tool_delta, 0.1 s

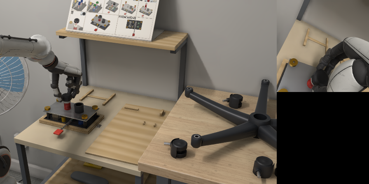R -315 661 1319, -1 100 0, 61 0 80, 38, tips 23 37 176, 34 96 178, 9 97 177, -15 61 79, -31 59 72. Base. Camera 785, 0 44 90, 100 -1 0

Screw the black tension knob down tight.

R499500501501499529485t500512497i499493499m500494498r500501500l501500500 B500500500
